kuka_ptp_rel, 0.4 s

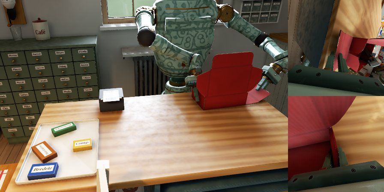R joints 92 12 -121 108 59 -90 139, 486 -33 33, 64 0 -77, 5 -100 4, 17. L joints 15 59 -16 98 118 -77 34, 446 319 36, 23 -64 -73, 4 -75 67, 13. Torso joints 323. Base. Camera 1484 -468 593, -88 13 -45, 16 99 -2

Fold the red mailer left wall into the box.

R: PTP_REL {A1 -0.03, A2 -0.03, A3 0.02, A4 -0.09, A5 0.00, A6 0.03, A7 -0.05}
L: PTP_REL {A1 0.44, A2 0.70, A3 -0.01, A4 1.62, A5 0.37, A6 0.05, A7 1.45}
L: GRIP(0.0)
